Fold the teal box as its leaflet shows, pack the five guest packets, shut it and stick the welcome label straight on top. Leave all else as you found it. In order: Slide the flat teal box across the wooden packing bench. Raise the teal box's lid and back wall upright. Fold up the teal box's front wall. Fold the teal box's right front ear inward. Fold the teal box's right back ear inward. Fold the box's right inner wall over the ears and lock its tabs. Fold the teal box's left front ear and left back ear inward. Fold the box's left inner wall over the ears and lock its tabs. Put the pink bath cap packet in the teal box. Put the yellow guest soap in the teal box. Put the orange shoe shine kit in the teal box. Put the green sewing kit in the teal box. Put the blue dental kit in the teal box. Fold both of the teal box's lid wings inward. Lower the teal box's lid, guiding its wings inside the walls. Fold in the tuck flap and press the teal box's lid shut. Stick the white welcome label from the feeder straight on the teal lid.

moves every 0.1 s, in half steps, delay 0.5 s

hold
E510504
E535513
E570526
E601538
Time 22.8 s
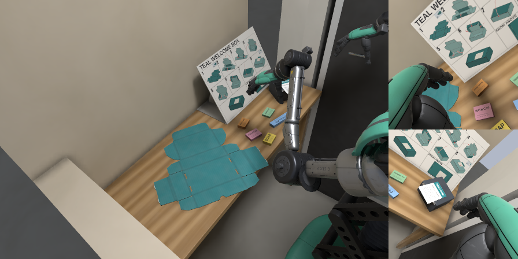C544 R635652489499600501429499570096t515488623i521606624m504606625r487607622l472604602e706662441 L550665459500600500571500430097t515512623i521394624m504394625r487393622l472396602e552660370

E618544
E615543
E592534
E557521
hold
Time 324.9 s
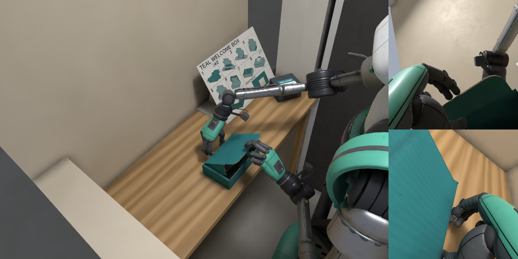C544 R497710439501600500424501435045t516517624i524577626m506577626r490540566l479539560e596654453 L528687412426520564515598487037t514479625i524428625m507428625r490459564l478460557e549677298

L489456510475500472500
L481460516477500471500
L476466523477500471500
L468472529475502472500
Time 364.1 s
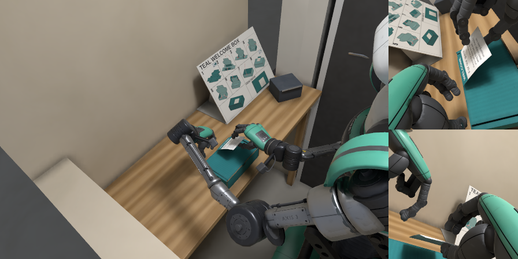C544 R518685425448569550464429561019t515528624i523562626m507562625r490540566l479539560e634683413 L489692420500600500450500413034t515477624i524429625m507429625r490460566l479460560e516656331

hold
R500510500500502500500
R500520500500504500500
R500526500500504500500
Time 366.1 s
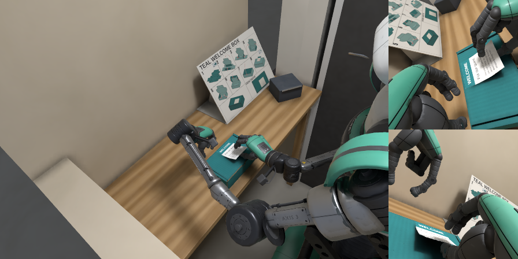C544 R520699424449569551466429562019t515528624i523562626m507562625r490540566l479539560e635683412 L489692420500600500450500413034t515477624i524429625m507429625r490460566l479460560e516656331

L519504515500502500500
L539506530500504500500
L554510542500506500500
L556510546
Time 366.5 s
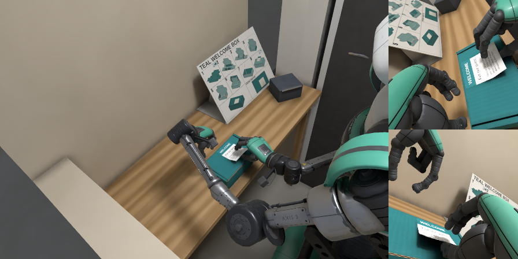C544 R520700424449569551466429562019t515529624i523562626m507562625r490540566l479539560e635683412 L489692420500600500450500413034t515477624i524429625m507429625r490460566l479460560e516656331

Rt500499500 L554518542500504500500
L549524536500504500500
Rt499499500 L536534529
L528538520
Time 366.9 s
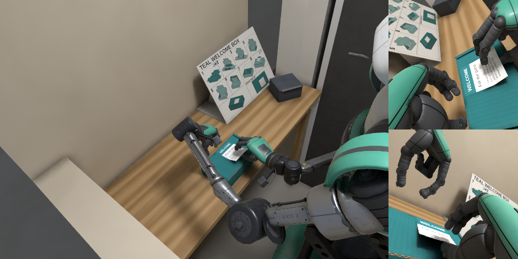C544 R520700424449569551466429562019t515529624i523562626m507562625r490540566l479539560e635683412 L495693425500600500448500415034t515477624i524429625m507429625r490460566l479460560e518657334

R500500500t499500500 L517540512
L510534506
L504528503
L502522499
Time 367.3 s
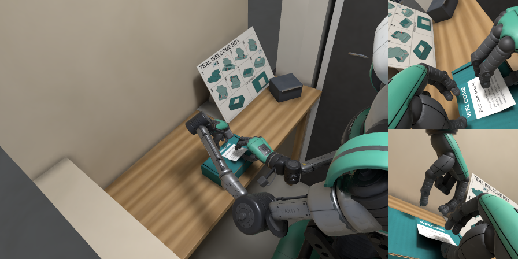C544 R520700424449569551466429562019t515528624i523562626m507562625r490540566l479539560e635683412 L504696432500600500446500416034t515477624i524429625m507429625r490460566l479460560e521659338

Rt500501500
L501516497
Lt500499500
hold
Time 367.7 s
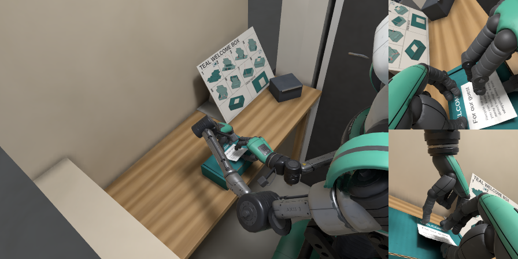C544 R520700424449569551466429562020t515528625i523562626m507562625r490540566l479539560e635683412 L507704434500600500446500416034t515477624i524429625m507429625r490460566l479460560e524660340

Lt500498500
R503500496
R511500490 Lm500499501
R518500482t499499500 Lt499497500
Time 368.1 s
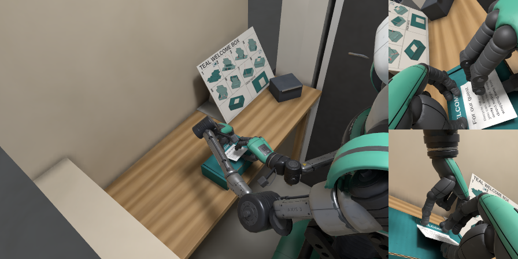C544 R521700424449569551466429562019t515529625i523562626m507562625r490540566l479539560e635683412 L507704435500600501446500416034t515478624i524429625m506430625r490460566l479460560e524661340

R523498478
R523498480t499500500
R520502481t500502500 Lm499498501
R514502487
Lt499497500m500498502
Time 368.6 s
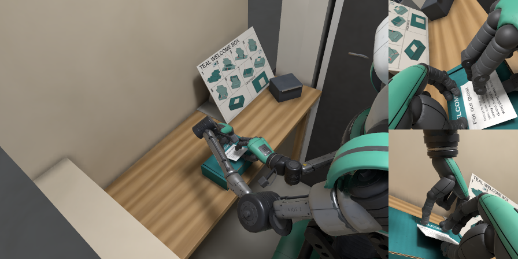C544 R521700423449569551466429562017t516530625i523562626m507562625r490540566l479539560e636683412 L507704435500600500446500416034t516478624i524429625m507430625r490460566l479460560e524661340

R500500500t500501500
hold
hold
hold
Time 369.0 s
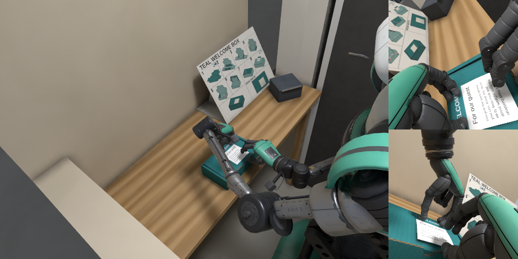C544 R526700419449569551466429562018t515529625i523562626m507562625r490540566l479539560e639683410 L507704434500600501446500416034t515478624i524429625m506430625r490460566l479460560e524661340

hold
R497500504 Lt499496499
Lm500497501
R497502504
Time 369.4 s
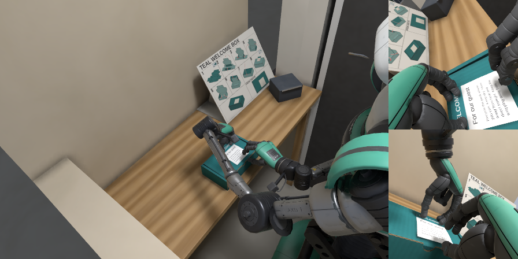C544 R527700418449569551466429562016t515531625i523562626m507562625r490540566l479539560e640683410 L507704434500600501446500416034t515478625i524429625m506430625r490460566l479460560e524661340

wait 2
R498500501
R502498504500498500500 L499512498t499498500i500501500m501497502
R520486514501492497500 L499496498
R543474532502484495500 L503480496
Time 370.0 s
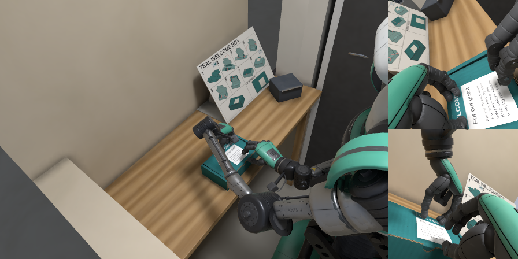C544 R527700418449569551466429562016t515531624i523562626m507562625r490540566l479539560e640683410 L507704434500600501446500416033t515477624i524429625m506430625r490460566l479460560e524661339

R558464554505478491500e580474581 L517476485t500501500
R563462569505474491500e588458602 L530482474m500501499
R562462581505472491500e587440613 L524506477t501502500m499502499
R557464588505472491500e582422618 L511520490
R553466594505474491500e575400621 L499528498
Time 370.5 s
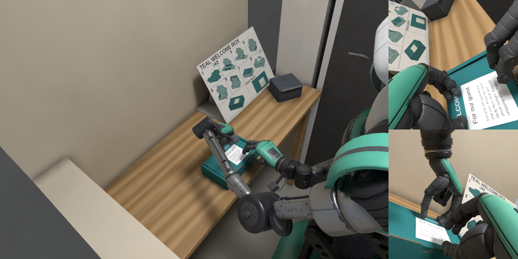C544 R528699419449569550464429561016t515531625i523562626m507562625r490540566l479539560e642682411 L507704434500600501446500416032t514475624i524429625m506429626r490460566l479460560e524661339

R549468596505474491500 L498524501
R545470587505476491500 L500514500
R538476568504480494500 L499510498
R522486540 L499494498i500499500
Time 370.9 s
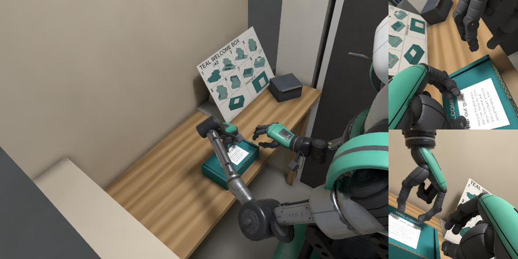C544 R541691433444572542448431550016t515531624i523562626m507562625r490540566l479539560e663670436 L512702430500600500446500416033t515476624i524430625m506428626r490460566l479460560e525663334

R506496517501496497500 L502480495
R499500503 L516474483
L530482470
L526504476
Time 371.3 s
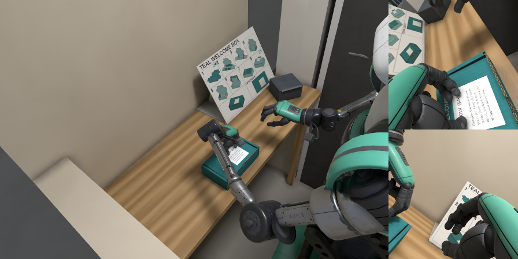C544 R550685449442574535437433539016t515531624i523562626m507562625r490540566l479539560e672651453 L512705431500600501446501416033t515477624i524430625m506430625r490460566l479460560e525664335

L510520488
L502528499
L498526501
L501516502
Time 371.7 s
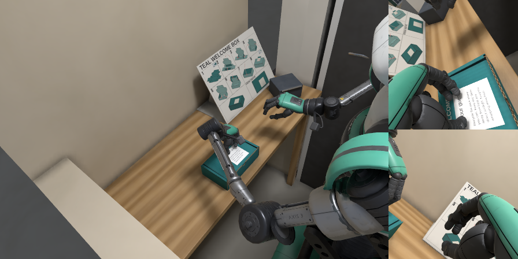C544 R553684455442575532434434535016t515531624i523562626m507562625r490540566l479539560e674641460 L512702430500600500446500416034t515477624i524429625m506429626r490460566l479460560e525664333

L499510498
L499494498
L500478496
L514472484
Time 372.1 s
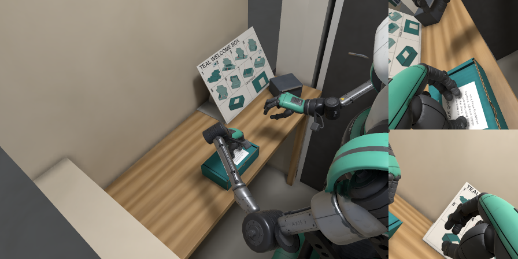C544 R553684454442575533434434535016t515531624i523562626m507562625r490540566l479539560e674641460 L516704426500600500446500416034t515477624i524429625m506429626r490460566l479460560e526666329

L529480472
L526504476
L511520490
L502530499
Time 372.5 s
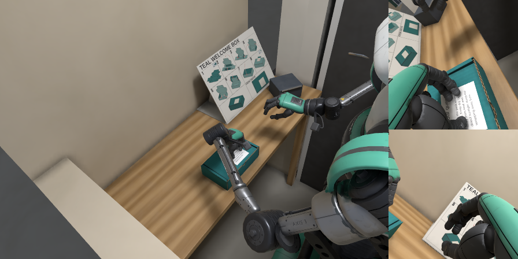C544 R553684454442575533434434535016t515531624i523562626m507562625r490540566l479539560e674641460 L516704426500600500446500416033t515477624i524429625m506429626r490460566l479460560e526666329

L499528503
L498518501
hold
hold
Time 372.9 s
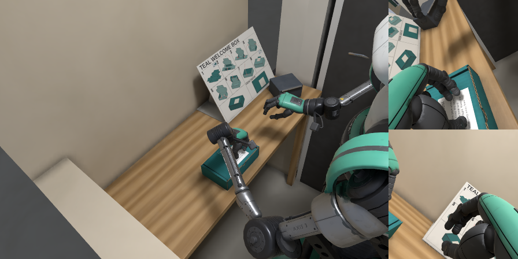C544 R553684454442575533434434535016t515531624i523562626m507562625r490540566l479539560e674641460 L520701423500600500446500416033t515477624i524429625m506429626r490460566l479460560e527667325

hold
L498488496i500501500
L496464495t500500501m500498501
L481440494500498500500
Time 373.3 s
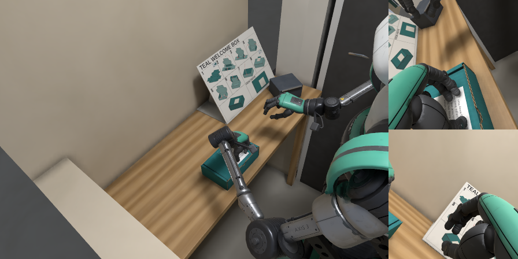C544 R553684454442575533434434535016t515531624i523562626m507562625r490540566l479539560e674641460 L520705423500600501446501416033t515477624i524429625m506430625r490460566l479460560e528668325

L463434487500496500500
L438444477500494500500m500501500
L417458472500492500500
L405468466500492500500
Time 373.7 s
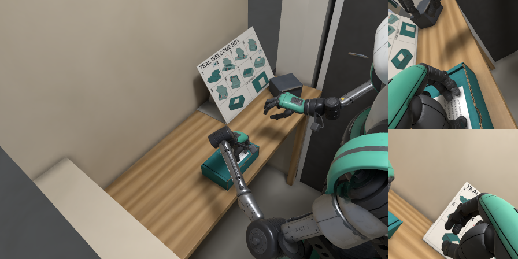C544 R553684454442575533434434535016t515531624i523562626m507562625r490540566l479539560e674641460 L520704422500600500446500416033t515477624i524429625m506429626r490460566l479460560e527668325

L404468467500490500500
L404466467500490500500
L408466467500490500500
L416470470498492501500
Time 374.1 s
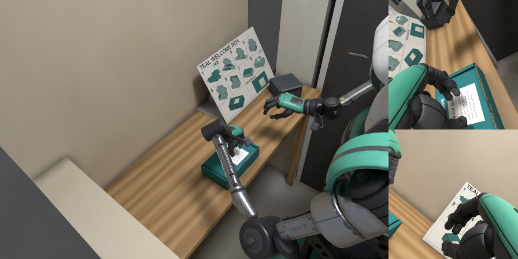C544 R553684454442575533434434535016t515531624i523562626m507562625r490540566l479539560e674641460 L511692419500600500449500414033t515477625i524430625m506429626r490460566l479460560e522663323

L432478475498494501500
L460486486
L486494494500498500500
Li500499500
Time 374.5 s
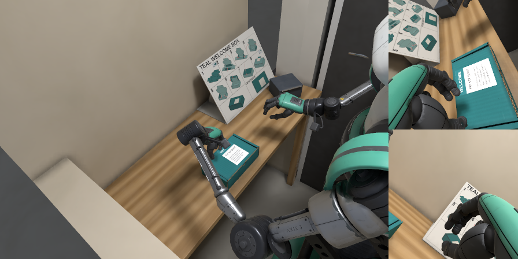C544 R553684454442575533434434535016t515531624i523562626m507562625r490540566l479539560e674641460 L494686413500600501454500411033t515477625i524430625m506429626r490460566l479460560e517659322

hold
hold
Rt500495500i500505500m499505500 Lt500505499i500496500m500495499
Rt500489500i500511500m499511500 Lt500510499i500490500m500490499
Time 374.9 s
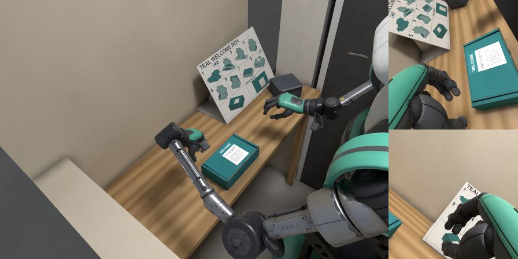C544 R553684454442575533434434535016t515531624i523562626m507562625r490540566l479539560e674641460 L480682408500600500458500409033t515477625i524430625m506429626r490460566l479460560e513654322

Rt500484500i500516500m500516500 Lt500513500i500487500m500487500
Rt500482500i500518500m500517500 Lt500510500
hold
Li500499500
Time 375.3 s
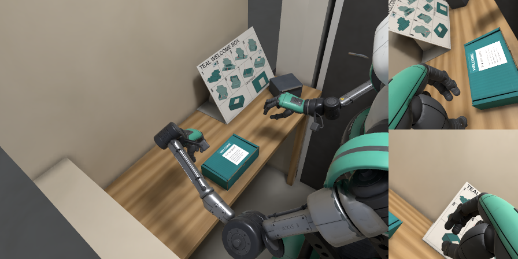C544 R553684454442575533434434535016t515531624i523562626m507563625r490540566l479539560e674641460 L480681408500600500458500409033t515477625i524429625m506429626r490460566l479460560e513654322

Rm500502500
hold
hold
hold
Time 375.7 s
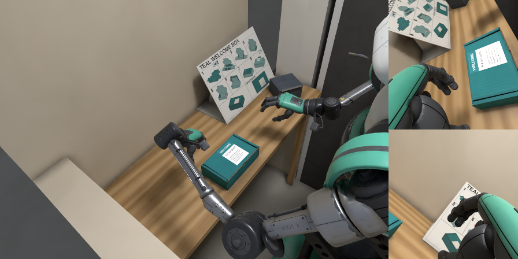C544 R553684454442575533434434535052t515514625i523581626m506581625r490540566l479539560e674641460 L480681408500600500458500409059t515490625i524416625m506416625r490460566l479460560e513654322

hold
hold
hold
R502498499
hold
R501498497
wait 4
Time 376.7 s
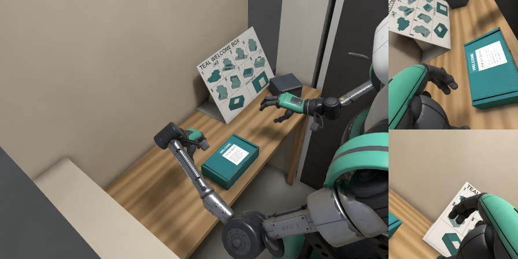C544 R553684454442575533434434535060t515509625i523584626m506584625r490540566l479539560e674641460 L480681408500600500458500409061t515491624i524416625m506416625r490460566l479460560e513654322

hold
hold
hold
hold
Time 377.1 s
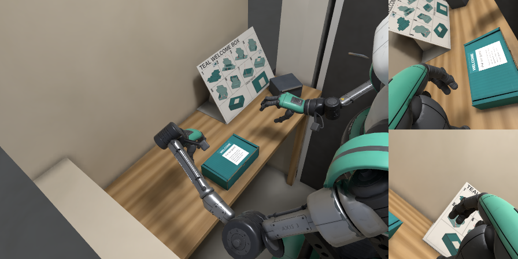C544 R553684454442575533434434535060t515509625i523584626m506584625r490540566l479539560e674641460 L480681408500600500458500409061t515491624i524416625m506416625r490460566l479460560e513654322

hold
hold
hold
hold
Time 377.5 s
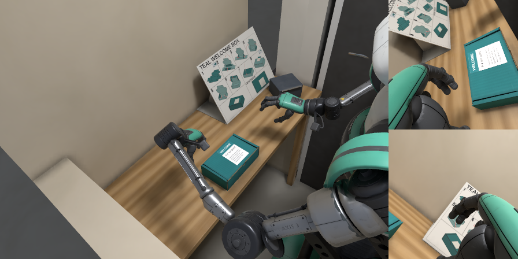C544 R553684454442575533434434535060t515509625i523584626m506584625r490540566l479539560e674641460 L480681408500600500458500409061t515491624i524416625m506416625r490460566l479460560e513654322

hold
hold
hold
hold
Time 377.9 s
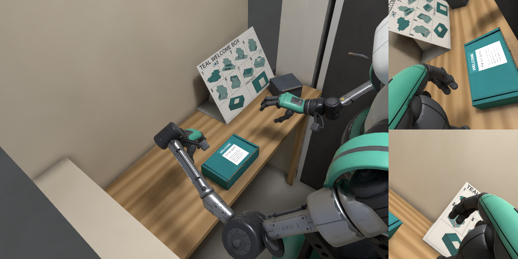C544 R553684454442575533434434535060t515509625i523584626m506584625r490540566l479539560e674641460 L480681408500600500458500409061t515491624i524416625m506416625r490460566l479460560e513654322

done
